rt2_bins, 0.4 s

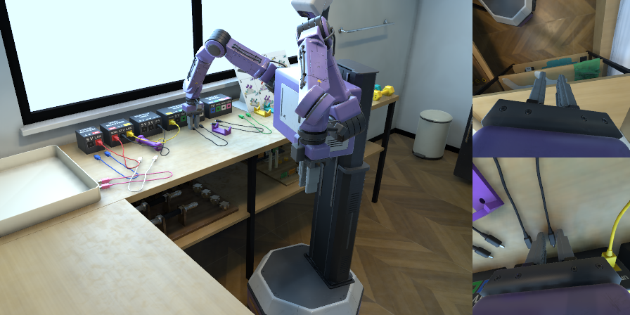R 357 -599 19, 1 -5 -100, 96 26 0, 25. L 330 486 277, 0 0 -100, 0 100 0, 24. Base. Camera 804 1269 801, -30 -84 -45, -94 34 0

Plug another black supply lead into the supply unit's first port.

0 128 128 128 128 128 126 255 128 128 128 128 128 128 191 128 128 128
